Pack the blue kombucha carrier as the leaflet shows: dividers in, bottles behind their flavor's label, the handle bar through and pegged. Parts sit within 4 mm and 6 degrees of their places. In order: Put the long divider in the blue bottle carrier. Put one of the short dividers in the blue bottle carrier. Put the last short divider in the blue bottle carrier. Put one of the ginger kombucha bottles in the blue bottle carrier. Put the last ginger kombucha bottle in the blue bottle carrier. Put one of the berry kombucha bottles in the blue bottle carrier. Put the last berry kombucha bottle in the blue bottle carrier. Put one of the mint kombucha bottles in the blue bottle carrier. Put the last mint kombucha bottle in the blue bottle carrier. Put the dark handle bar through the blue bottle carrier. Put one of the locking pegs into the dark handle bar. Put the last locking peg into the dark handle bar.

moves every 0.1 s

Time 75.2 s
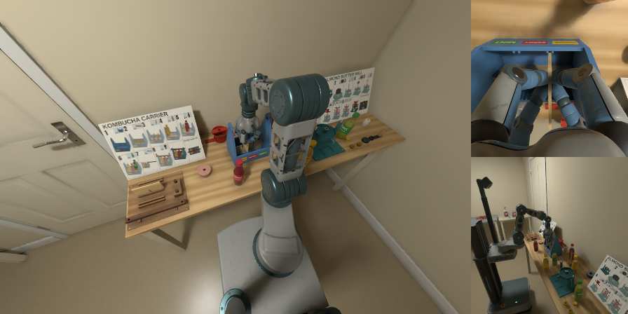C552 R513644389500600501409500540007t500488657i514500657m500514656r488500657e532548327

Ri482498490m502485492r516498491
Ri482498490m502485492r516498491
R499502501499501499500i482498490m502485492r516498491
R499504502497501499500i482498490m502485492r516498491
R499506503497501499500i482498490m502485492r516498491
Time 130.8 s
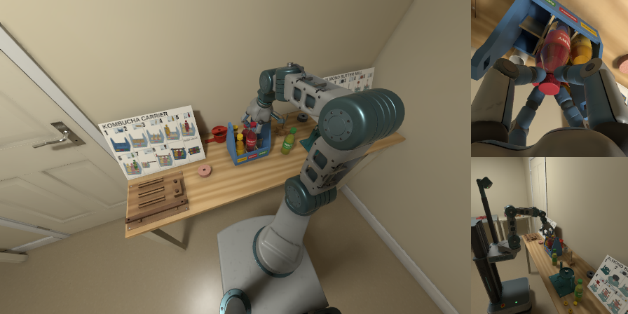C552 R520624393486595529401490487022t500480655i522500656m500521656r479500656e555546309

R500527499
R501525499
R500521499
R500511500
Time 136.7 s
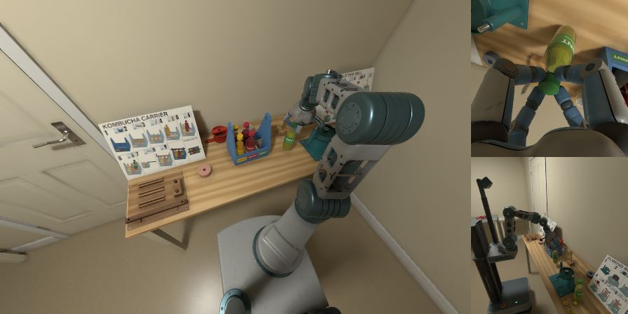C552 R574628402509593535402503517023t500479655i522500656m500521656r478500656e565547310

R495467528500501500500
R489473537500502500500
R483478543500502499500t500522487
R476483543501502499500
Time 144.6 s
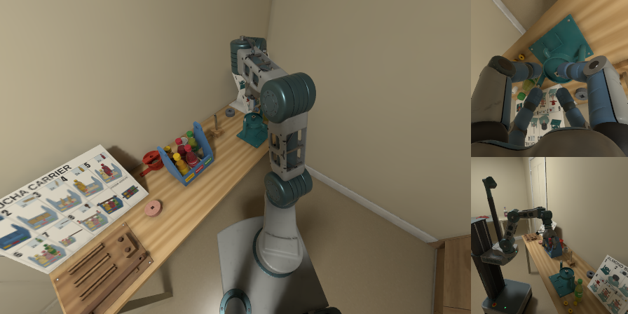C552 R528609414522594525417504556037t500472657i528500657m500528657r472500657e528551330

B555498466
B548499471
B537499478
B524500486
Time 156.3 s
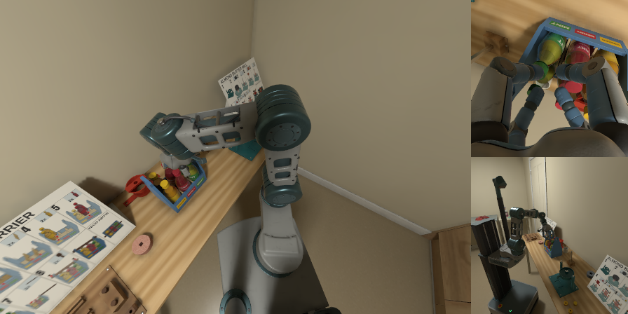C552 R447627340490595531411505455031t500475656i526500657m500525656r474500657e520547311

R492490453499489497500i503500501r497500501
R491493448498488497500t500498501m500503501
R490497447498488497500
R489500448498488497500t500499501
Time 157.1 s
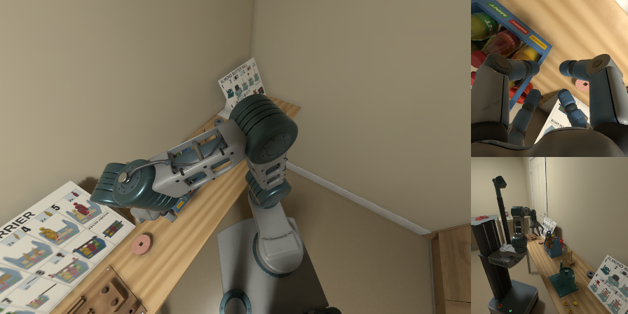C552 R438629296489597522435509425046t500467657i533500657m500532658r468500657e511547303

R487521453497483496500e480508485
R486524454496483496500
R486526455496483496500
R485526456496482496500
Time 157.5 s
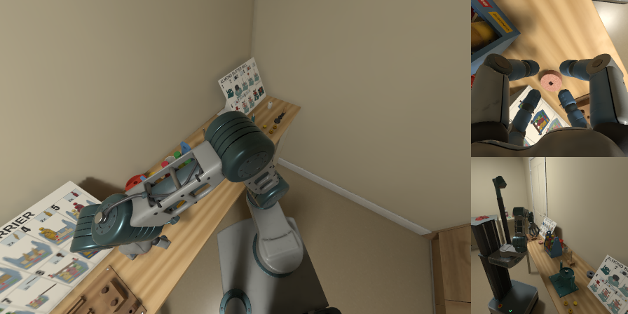C552 R433639276491598515456510411047t500467657i533500657m500533658r467500658e501551296

R485526455496482497500
R485524455496483497500
R485522454496483497500
R483521454496483496500
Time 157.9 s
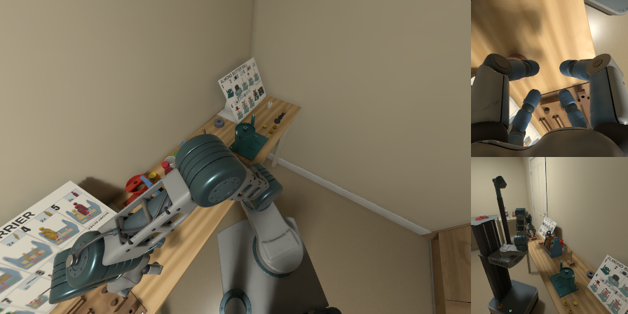C552 R427649257493599509481507402047t500467657i533500657m500533658r467500658e489556288

R483521454496483496500
R482521454496484497500
R482521455496484497500
R482521457497484497500
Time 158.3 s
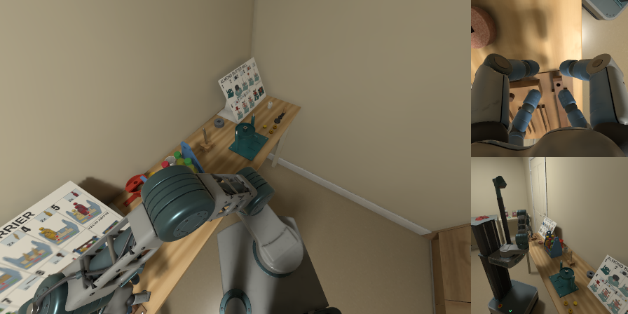C552 R419658237498600503505503400047t500467657i533500657m500533658r467500658e475564276

R484519464497486498500
R487515473497489499500
R492509484498493499500e489513492
hold
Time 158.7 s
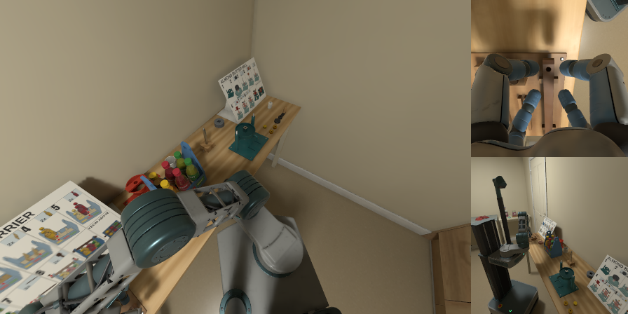C552 R415664227501600501519501402047t500467657i533500657m500533658r467500658e467571269

hold
hold
hold
R500507500
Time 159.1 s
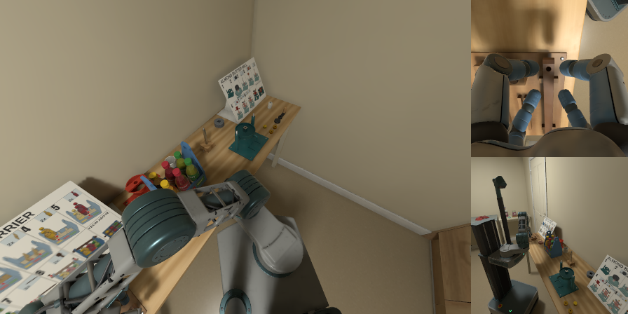C552 R415664227500600500519500402047t500467657i533500657m500533658r467500658e467571269

R500514500
R500517500
R500516500
R500515500
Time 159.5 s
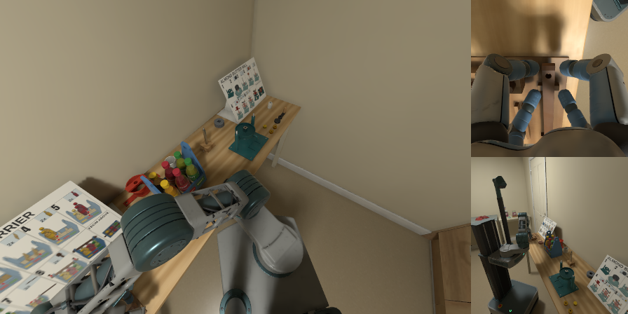C552 R415671227500600500519500402047t500467657i533500657m500533658r467500658e465574267

R500514500
R500509500
hold
hold
Rt500505500i495500500m500495500r505500500
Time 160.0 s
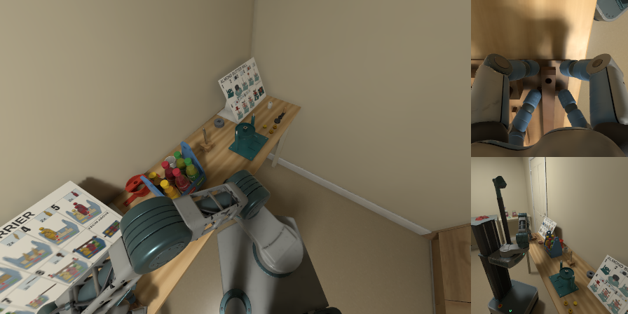C552 R415674227500600500519500402047t500467657i533500657m500533658r467500658e465575267

hold
Rt500505500i495500500m500495500r505500500
Rt500505500i495500500m500495500r505500500
Rt500505500i495500500m500495500r505500500
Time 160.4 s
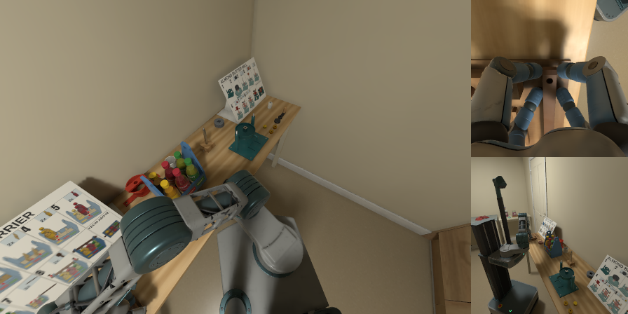C552 R415674227500600500519500402034t500474657i527500658m500527658r473500658e465575267

Rt500505500i495500500m500495500r505500500
Rt500501499i498500499m500498499r502500499
Rt500511495i483500492m500483492r518500492
Rt500521488i468500480m500468480r532500480
Rt500527483i459500471m500459471r541500471
R500498500t500526484i460500472m500461472r539500472
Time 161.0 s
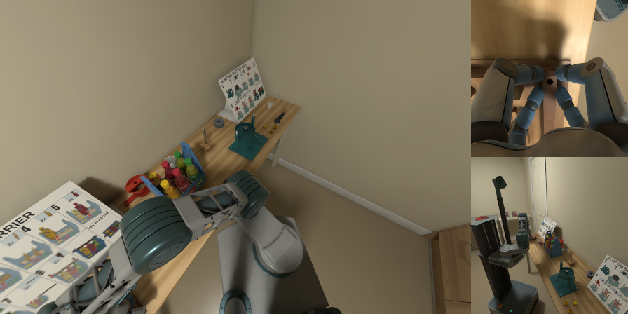C552 R415674227500600500519500402025t500479655i523500656m500523656r478500656e465575267

R500488500t500524486m500461473r538500473
R501478502i461500473
R507477511
R515481523
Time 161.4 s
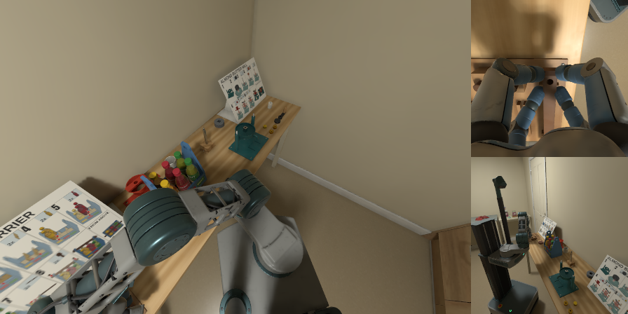C552 R417666230500600500519500402025t500479655i523500656m500523656r478500656e467571269

R521482534
R525482541
R527482543
R527482544500500500500
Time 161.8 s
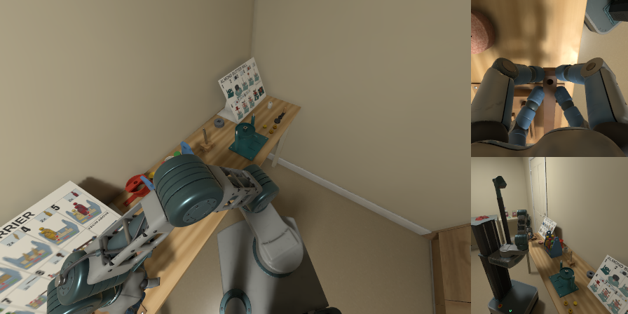C552 R427658247500600500519500402025t500479655i523500656m500523656r478500656e479562281

R526483544
R526483544
R526484544
R526484545
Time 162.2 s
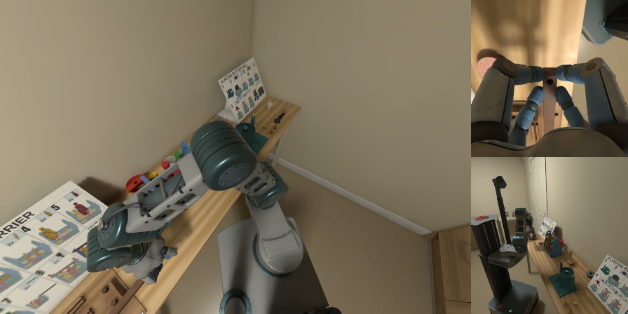C552 R438652266499600500519500402025t500479655i523500656m500523656r478500656e494554294

R526484545
R526485545
R525485546
R525485546
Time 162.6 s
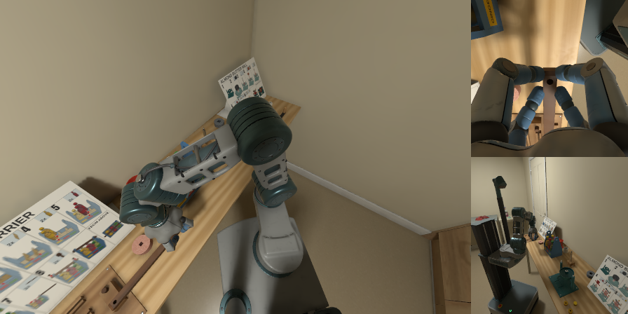C552 R449645285499600500519500402025t500479655i523500656m500523656r478500656e510549304

R525486546
R525486546
R524486546
R524487546
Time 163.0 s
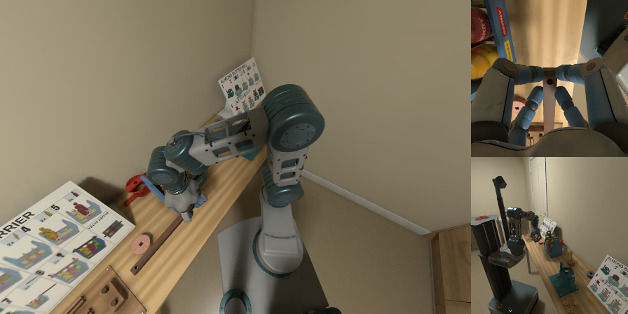C552 R459639305499600500519500402025t500479655i523500656m500523656r478500656e525547310

R524488546
R524488546
R524488547
R524488547500499500500
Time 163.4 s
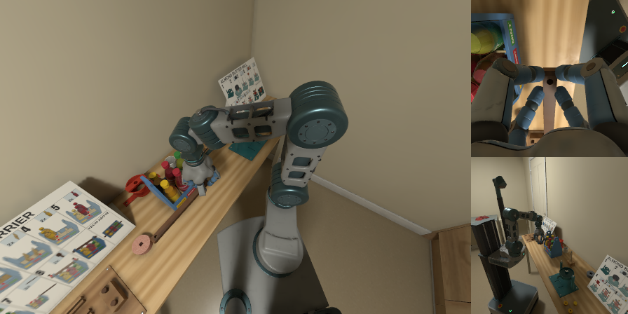C552 R470634324500600500519500402025t500479655i523500656m500523656r478500656e536546311

R523488547t500523487i460501472m501461472
R523489547
R522490548i460501472m501461472
R522490548i460501472m501461472
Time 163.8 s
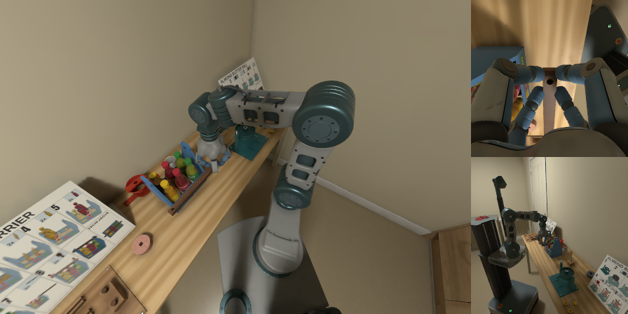C552 R479630345499600499520499402025t500479655i523500656m500523656r478500656e541546312

R522491549i460501472m501461472
R521491549i460501472m501461473r538501474
R520492549i460501472m501461473r538501474
R520492549501500499500i460501472m501461473r538501474
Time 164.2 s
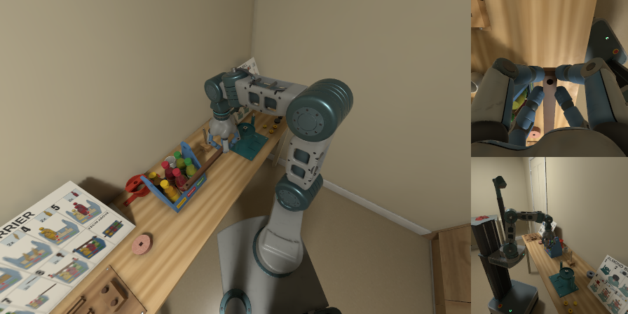C552 R488626366500600499520499402025t500479655i523500656m500523656r478500656e540547316

R519493549i460501472m501461473r538501474
R517493550i460501472m501461473r538501474e494508525
R514494551i460501472m501461473r538501474
R512495552t500522488i460501472m501461473r538501474
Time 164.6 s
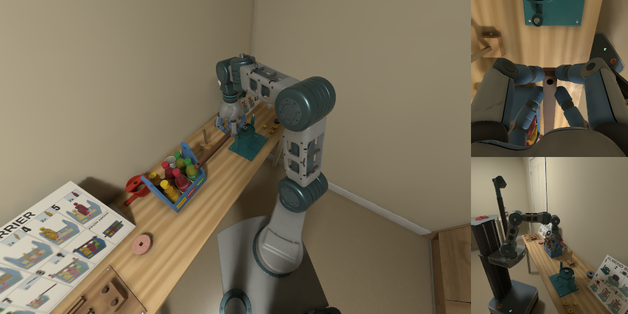C552 R495623387500600499520499402025t500479655i523500656m500523656r478500656e537550327

R506497551i460501472m501461473r538501474
R500498548i460501472m502461473r538501474
R492499542i460501472m502461473r538501474
R483501536i460501472m502461473r538501474
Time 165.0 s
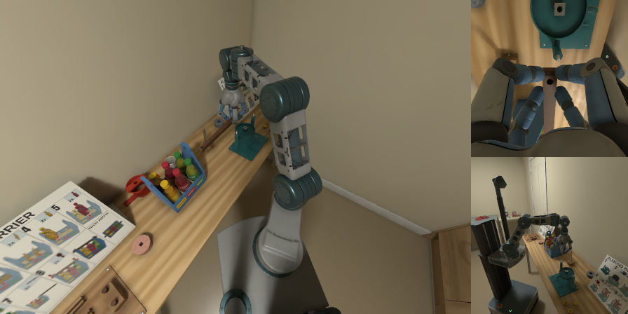C552 R495622406500600499520499402025t500478655i523500656m500523656r478500656e530557342

R472503528i460501472m502461473r538501474
R467505520i460501472m502461473r538501474
R469505512i460501472m502461473r538501474
R475503507i460501472m502461473r538501474
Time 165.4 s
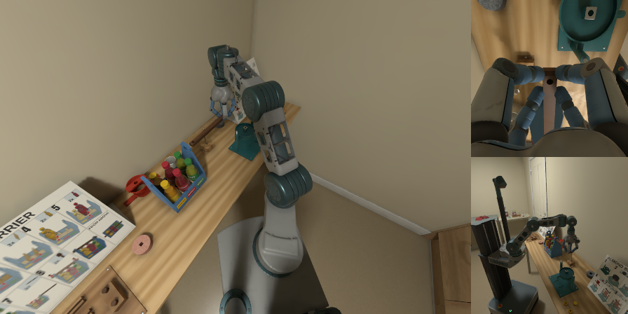C552 R483624414500600499520499402025t500478655i523500656m500523656r478500656e519564351

R486501503i460501472m502461473r538501474
Ri460501472m502461473r538501474
R500500500501499501500i460501472m502461473r538501474
Ri460501471m502461472r538501473
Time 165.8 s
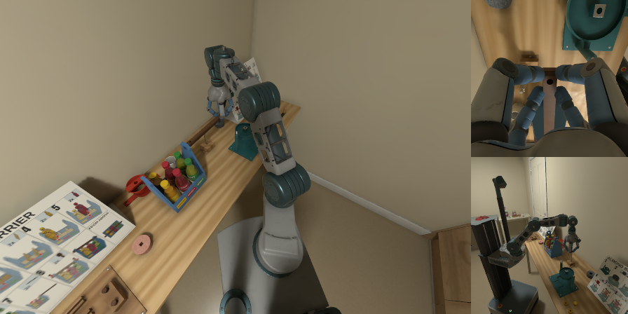C552 R481625415500600500521500402025t500478655i523500656m500523656r478500656e516566352

R500500499500500500500i460501471m502461472r538501473
R498500498i460501471m502461472r538501473
R496501495499499499500i460501471m502461472r538501473
R495501493i460501471m502461472r538501473
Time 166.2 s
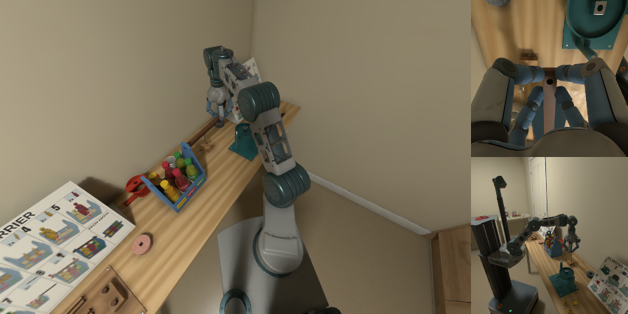C552 R480625413500600499522499402025t500478655i523500656m500523656r478500656e516565351

R494501491i460501471m502461472r538501473
R495500493i460501471m502461472r538501473
Ri460501471m502461472r538501473
R499500499i460501471m502461472r538501473
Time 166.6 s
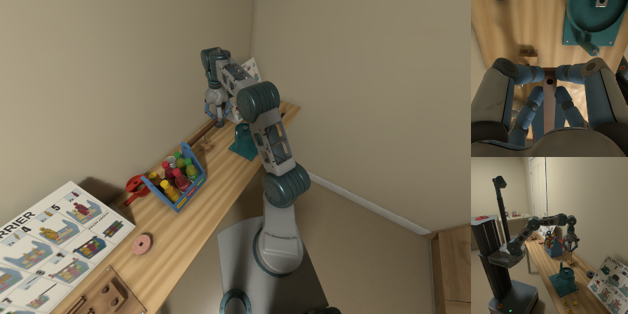C552 R478625411501600500522499402025t500478655i523500656m500523656r478500656e515564350

Ri460501471m502461472r538501473
Ri460501471m502461472r538501473
R499499499i460501471m502461472r538501473
R494500490i460501471m502461472r538501473
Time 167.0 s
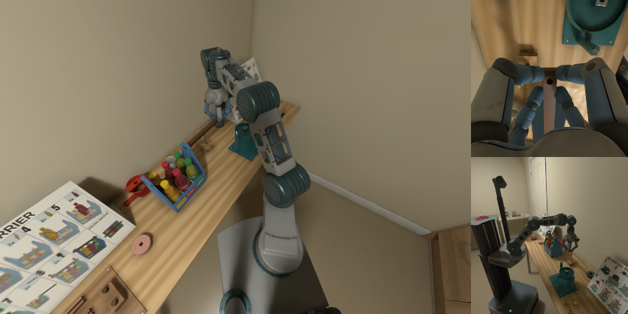C552 R478625410501600499522499402025t500478655i523500656m500523656r478500656e515564350

R487500479i460501471m502461472r538501473
R481499471i460501471m502461472r538501473
R478499467i460501471m502461472r538501473
R477500465499500499500i460501471m502461472r538501473
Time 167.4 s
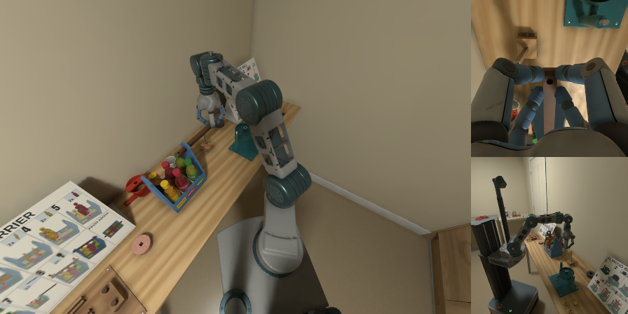C552 R470625398501600500522500402025t500478655i523500656m500523656r478500656e515560343

R478500465i460501471m502461472r538501473
R477500465i460501471m502461472r538501473
R477499465i460501471m502461472r538501473
R477499465i460501471m502461472r538501473
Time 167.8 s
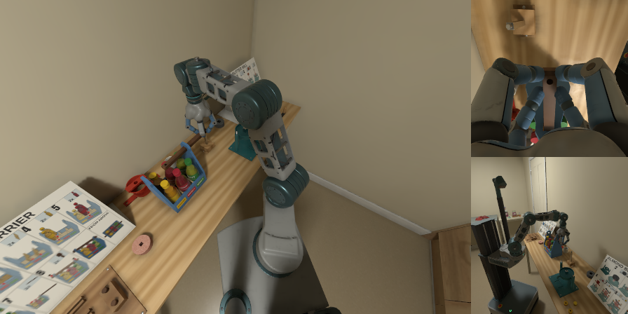C552 R460625383502600499522499402025t500478655i523500656m500523656r478500656e513557336

R478500467i460501471m502461472r538501473
R483500473i460501471m502461472r538501474
R488499481499500500500i460501471m502461472r538501474
R494499490t501522489i460501471m502461472r538501474
